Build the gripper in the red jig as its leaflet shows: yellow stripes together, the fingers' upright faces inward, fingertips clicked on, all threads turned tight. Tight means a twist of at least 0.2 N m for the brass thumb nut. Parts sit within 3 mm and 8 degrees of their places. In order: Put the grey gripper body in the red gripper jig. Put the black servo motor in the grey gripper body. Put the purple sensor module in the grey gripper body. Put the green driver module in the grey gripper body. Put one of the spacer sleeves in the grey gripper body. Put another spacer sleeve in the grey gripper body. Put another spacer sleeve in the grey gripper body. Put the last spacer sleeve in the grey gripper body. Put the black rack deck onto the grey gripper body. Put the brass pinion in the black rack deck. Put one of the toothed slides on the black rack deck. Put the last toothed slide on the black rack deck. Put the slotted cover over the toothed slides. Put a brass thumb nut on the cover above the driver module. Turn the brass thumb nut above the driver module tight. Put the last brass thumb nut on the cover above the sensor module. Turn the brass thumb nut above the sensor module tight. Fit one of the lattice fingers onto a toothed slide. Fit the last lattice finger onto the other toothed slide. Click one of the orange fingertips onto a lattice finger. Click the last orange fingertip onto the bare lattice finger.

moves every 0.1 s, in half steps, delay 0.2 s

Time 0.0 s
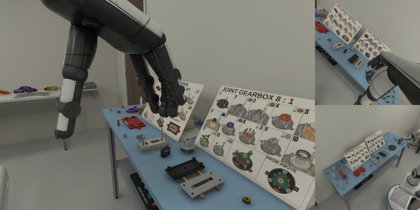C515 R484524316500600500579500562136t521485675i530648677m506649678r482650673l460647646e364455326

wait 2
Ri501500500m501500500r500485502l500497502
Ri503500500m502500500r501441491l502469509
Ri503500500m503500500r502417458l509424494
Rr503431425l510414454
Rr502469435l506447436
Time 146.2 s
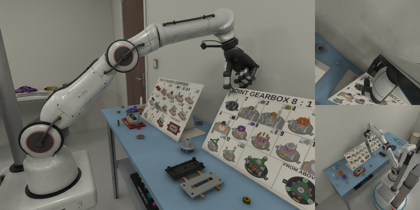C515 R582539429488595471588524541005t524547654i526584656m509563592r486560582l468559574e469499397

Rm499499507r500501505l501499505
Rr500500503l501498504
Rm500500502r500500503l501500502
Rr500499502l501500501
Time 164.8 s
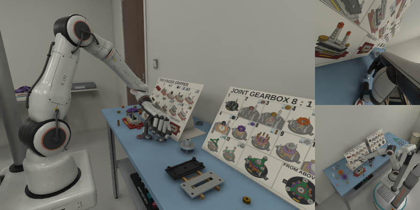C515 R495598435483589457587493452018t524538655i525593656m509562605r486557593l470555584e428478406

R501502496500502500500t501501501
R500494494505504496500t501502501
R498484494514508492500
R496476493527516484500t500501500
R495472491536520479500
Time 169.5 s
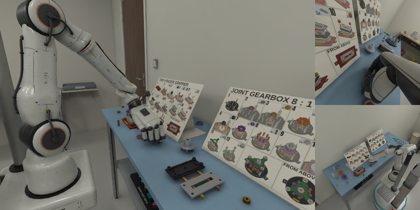C515 R495599437513599511566500425000t525549653i526579656m509561599r486557588l470556579e415471386

R499498498m500500496r499501496l500501497
R499484498t501505499i501495498m500500496r500501496l500501497
R498468499t500503500i500497499m500501496r500501497l500501497
R490450501500498500500t500502500m500502498r500502498
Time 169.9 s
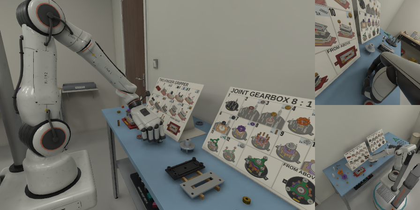C515 R495599437513599511566500425000t524549654i526579656m509561594r486558584l470557576e415471386

R481434507500496500500t500503499m500502500r499502500l500501500
R469420530500492500500l500500501
R455414554500490500500t501504498i501496498r499501500
R446418574500486500500t501505498i501495498m500500499r500501498l500500499
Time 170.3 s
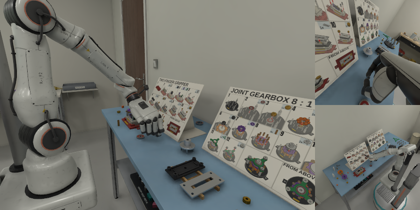C515 R493589438513598512567500426001t524549655i526579657m509563591r486559581l469559573e410470380

R443428585500484500500i501494497
R440444594500482500500t501506498m500500498r500501498
R437464601499482502500t501507497i501494497l501501499
R436492604499484502500i501493497
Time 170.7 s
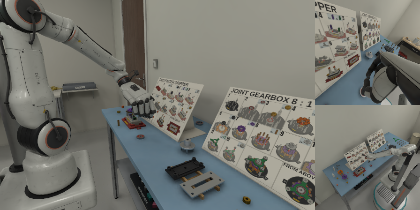C515 R483571452514598512574498433000t525549654i526579657m509563590r486560581l469559573e407470375

R439516601501486502500
R449536583502488501500
R460548563503490503500
R479546535
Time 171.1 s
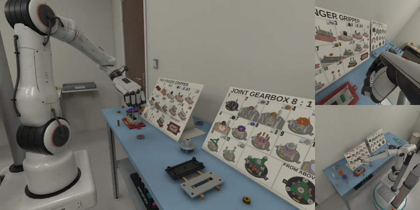C515 R469568474513598512581497441000t525550654i526578657m509563589r486561580l469560572e410471386

R492538515
R499522502504498501500
R499508498
hold
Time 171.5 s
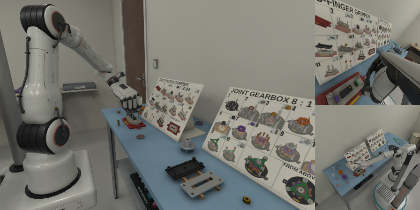C515 R463578483511599513583498445000t525550654i526578657m509563589r486561580l469560572e411473396

Rt500504499i501496498
Rt500503500i501497499m500500501r500500501l501499501
Rt500503499m500500503r500499502l501499502
Rm500499504r500499503l501498503
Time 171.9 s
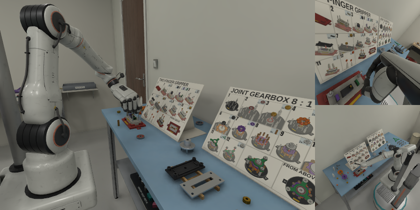C515 R463579483511598514584498445000t525549654i526578657m509563589r486561580l469560572e411472396

Ri500497498m500499504r500499503l501499503
Rt500503499m500499503r500499503
Rm500500503l501500502
hold
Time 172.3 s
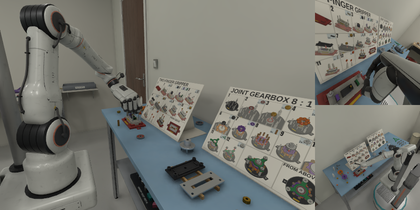C515 R463579483511598514584498445000t525549655i526579657m509563593r486560583l470558575e411472396

hold
R499500498i501496498
R499500498498500501500m500500499
R498502499498500499500r500500499l500500499
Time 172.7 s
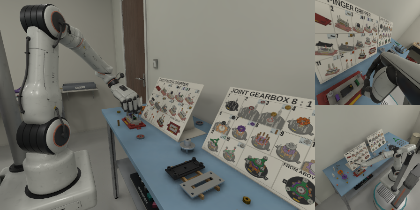C515 R463579483511598514584498445000t525549655i526579657m510562596r486559585l470558577e411472396

R498504499497502497500
R498504499
R498504499498500499500
R499504498
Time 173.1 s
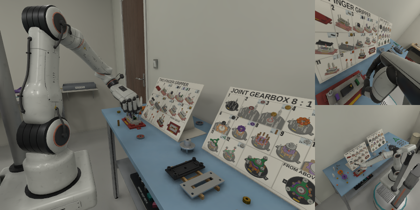C515 R462580484513598512583496445000t525549655i526579657m510562595r486559584l469558576e411473398

R499506498
hold
R499504498
R501504498
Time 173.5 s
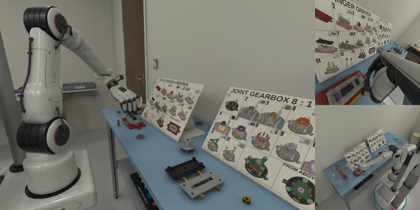C515 R462581483513599511583495445000t525549655i526579657m510562595r486559584l469558576e411473398

R501504498
R499506498t500505498m500500499r500501499
R499506498t500504499
R499506498
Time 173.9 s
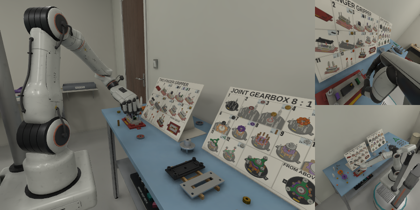C515 R462582483513599511583495445000t524549655i526579657m510562595r486559584l469558576e411473399

R499508498t501504499
R499510498
R499508498
R500508500
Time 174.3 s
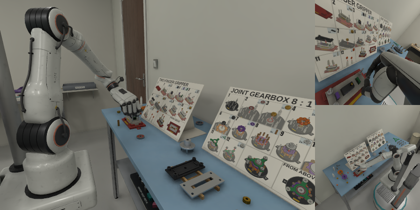C515 R462584483513599511583495445000t524549655i526579657m510562594r486560584l469558576e411473400

R502510499t501503499m499500501r499499500
R501510498
R499510498r500500501
R499510498
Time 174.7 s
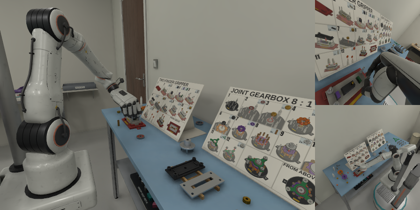C515 R462586483513599511583495445000t525549655i526579657m509562594r486559584l469558576e411474401

R499510498
R499508498
R499508498
R500506500
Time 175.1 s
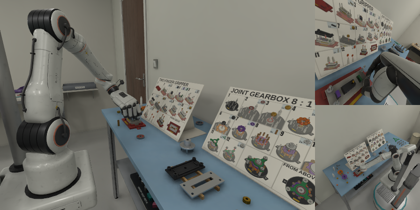C515 R462589483513599511583495445000t525549655i526579657m509562595r486559584l469558576e411474402

R500504500
R501502498
R501504498t500504498
Rt500503498m500500499r500500499
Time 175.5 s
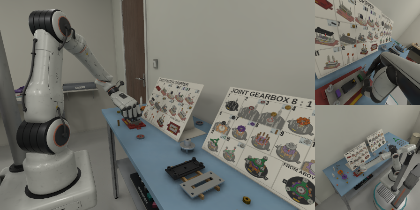C515 R462590483513599511583495445000t525549655i526579657m509562595r486559584l469558576e411474403

R499502498
hold
hold
Ri500497499
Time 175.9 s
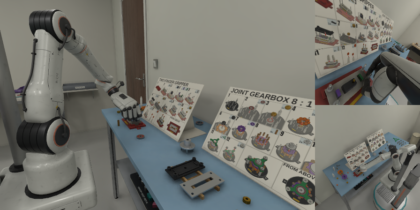C515 R462591483513599511583495445000t525550654i526579657m509562594r486559584l469558576e411474403

Rt500501500i500499500
Rt500499500i500501500
Rt500498500i500501500
Rt500497500i500502500
Rt500497500i500502500
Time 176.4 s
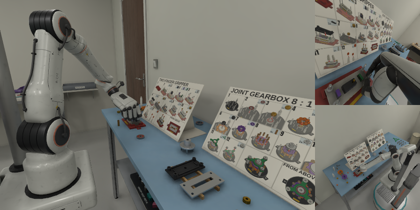C515 R462591483513599511583495445000t525549654i526580657m509562594r486559584l469558576e411474403

Rt500494501i499508500m500500502r500499502l500500501
Rt500493501i499509499m500501505r500499503l500499502
Rm500499508r499501505l500500504
Rt499495501i499502500m500499508r499501505l500501504
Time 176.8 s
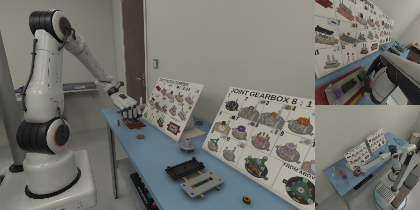C515 R462591483513599511583495445005t525546654i526583657m509562594r486559584l469558576e411474403

Ri499499500r500500503l500500504
Rm500500503r500500503
Rt500498502m500501502r500499502
Rt500499502i500499500r500499502l501499501
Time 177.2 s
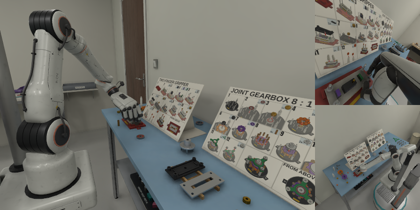C515 R462591483513599511583496445013t524541654i525590657m509561603r485559590l469558581e411474403

Rl501499501
R500500500t500500501r500499502l501499501
R500490500l501499501
R501476498t500500501r500499501l501500501
R501460498t500502500
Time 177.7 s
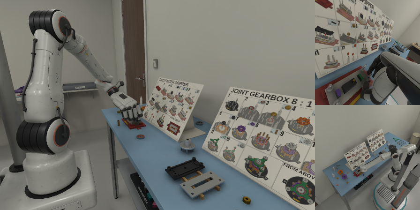C515 R462590483513599511583496445013t524541655i525589657m509562605r486558593l469556584e411474403

R499448498t500504499
R499442498
R499438498
R501448498
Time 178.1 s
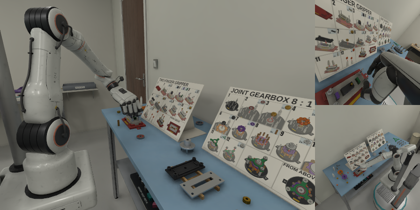C515 R462580483513598512583496445010t524544655i525589657m509562605r486557594l470556584e411473398

R501460498
R499478498
R499492498
hold
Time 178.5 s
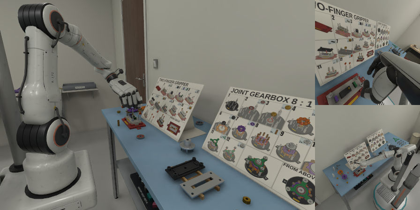C515 R462571483513599511583495445010t524544655i525589657m509562605r486557594l470556584e410472394

hold
Rt500499502i500501503m500500502
Rt501490511i498513514m499501516
Rt500473521i499534521m498515545
Rt501454519i504549516m498555565
Rt498457510i509541505m500582552
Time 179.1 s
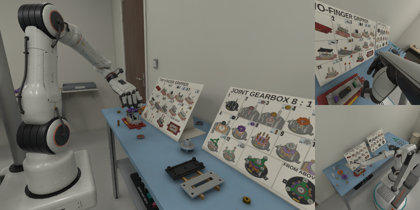C515 R462571483513599511583495445014t524542658i524594663m509561610r486557594l470556584e410472394

Rt497469500i505521499m501569524
Ri506507498m502535503
Rt499494498m502511499
hold
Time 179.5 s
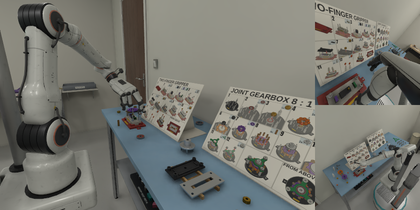C515 R462571483513599511583495445136t522488676i530646678m508644679r486557594l470556584e410472394

R505496490500502500500t500506501i501491501m500494500
R513494473500504500500t500512501i500486501m500488500
R526490451498508501500t499516501i500486500m500488500
R539484426496512501500t499512500i500489500m500488500
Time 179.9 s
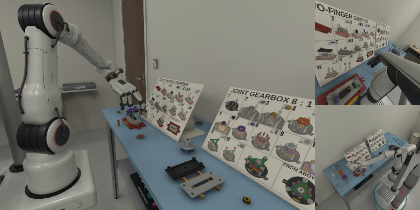C515 R463571483513599511583495444136t522486676i534646678m509648678r486557594l470556584e410472394

R549480409496516501500t500512500i500488500m500488500
R554478397496518501500t500513500i500487500m500488500
R557480392495518504500t500513500i500488500m500488500
R560482389493520506500t500511500i500488500m500488500
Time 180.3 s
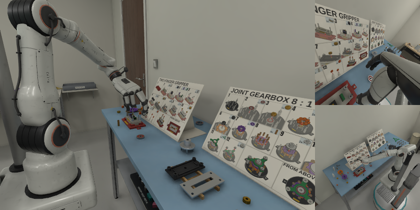C515 R471568468513599509578495438103t521504677i534627678m509630678r486557594l470556584e410471385

R562490391493520506500t500510500i500495500m500488500
R566498388494518508500t500502500i500495500m500495500
R566506388494516508500t500502500i500497500m500495500
R564508390495514505500t500498500i500499500m500499500
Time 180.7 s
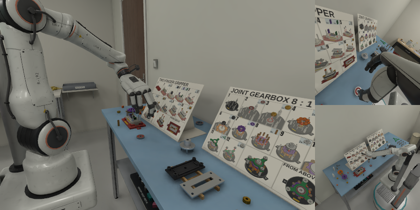C515 R483564445509599505569497428073t521519677i534612678m509615678r486557594l470556584e407470374

R564508390496514501500t500504500i500499500m500497500r500500499l500500499
R562508391496512501500t500501500r501500500l500500501
R564510388494512502500t500502500i500498500r500501500l500500501
R565512386494512500500t500506499i500496499m500497499r500500498l500500499
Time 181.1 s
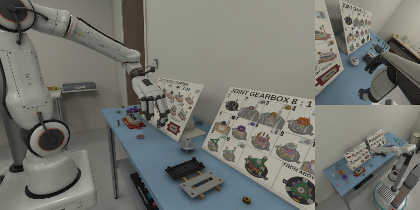C515 R498566422503600503562501421069t521520677i534611678m509611678r486557594l470556584e403471371

R562514391496512499500t500501500i500499500m500501500r499500500l501500500
R561514393496512499500i500501500m500501500
R556518403496512499500l500500501
R547522418496510499500
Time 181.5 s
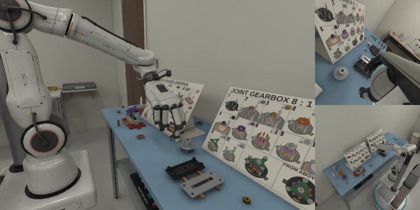C515 R511569398500600502555502417061t522525676i534607677m509608677r486557592l470556584e403470374

R533526441495506497500
R520526467
R508520485497502497500
R503512495
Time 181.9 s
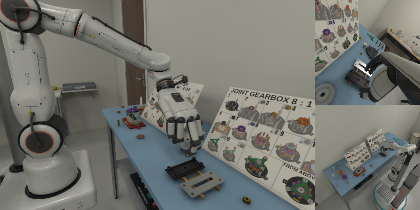C515 R521573381499600501550502413065t521523677i534609678m509610678r485557594l469556585e409470377

hold
hold
hold
hold
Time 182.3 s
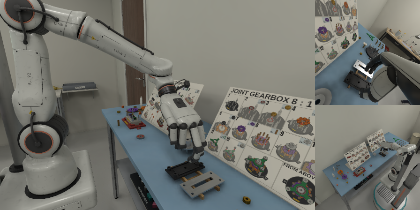C515 R523577379500600500549501413065t521523677i534609678m509610678r485557594l469556585e411470377

hold
hold
R500518500
R502538499
R502556501
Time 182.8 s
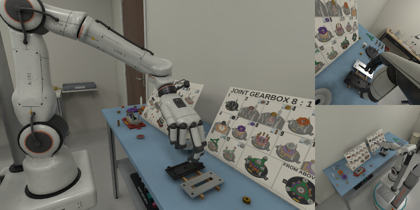C515 R523577379500600500549500413065t521523677i534609678m509610678r485557594l469556585e411470377

R501562502
R498554501
R499536498
R499516498
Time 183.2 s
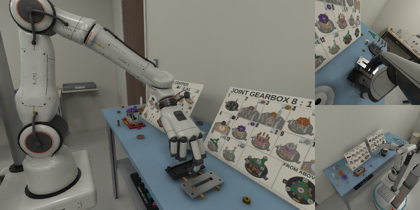C515 R523589379499600500549500413065t521523677i534609678m509610678r485557594l469556585e417471379

hold
hold
R498500501500500500500
Rt500503500i500498500m500498500
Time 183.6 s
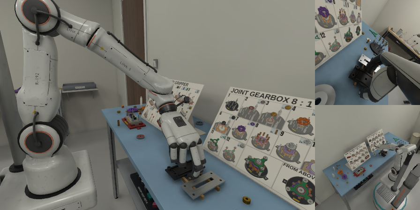C515 R523592379500600500549500413065t521523677i534609678m509609677r485557594l469556585e419471380

Rt500506500i500496500m500496500
R499500498i500495500
Rt500505500m500496500
Rt500499500i500495500m500496500
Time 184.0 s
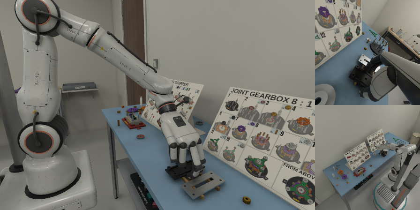C515 R523592379500600500549500413057t521528677i534607678m509606678r485557594l469556585e419471380

Rm500501500
Rt500501500i500501500m500501500
Rt501509499i499500500m500498500r500500499l501500498
Rt501515498i499497500m500494499r500500496l501501496
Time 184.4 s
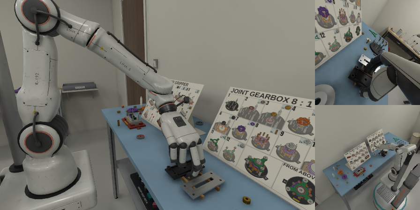C515 R523592379500600500549500413057t521526677i534604678m509606678r485557594l469556585e419471380

Rt501516497i499494499m500493498
Ri500493499m500493498r500500496l501501496
Rt501515497i500492499m500492498r500500496l501501497
Rr500501496l501501497
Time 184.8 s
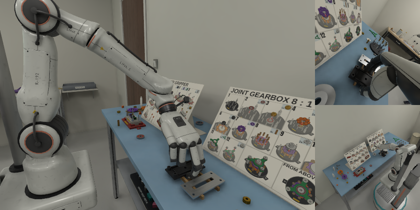C515 R523592379500600500549500413053t522530677i533605678m509605678r486557590l470557581e419471380

Ri499492499r500501496l500501497
hold
R500498500r500501496l500501497
R500486500
